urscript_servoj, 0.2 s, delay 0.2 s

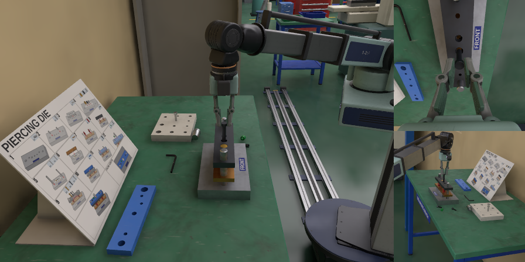R joints -58 103 146 148 0 -103 127, 445 618 179, 0 -1 -100, -94 -34 1, 15. Torso joints 614. Base. Camera 175 1352 556, 39 -80 -46, -91 -42 -4
servoj([-1.0038, 1.7891, 0.146, 0.148, -0.0056, -1.8012, 2.2213])
rq_move(214)
set_torso([0.614])
set_base([0.000, 0.000, 0.0000])

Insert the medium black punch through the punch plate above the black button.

servoj([-1.0039, 1.7744, 0.145, 0.146, -0.0056, -1.7861, 2.2216])
rq_move(231)
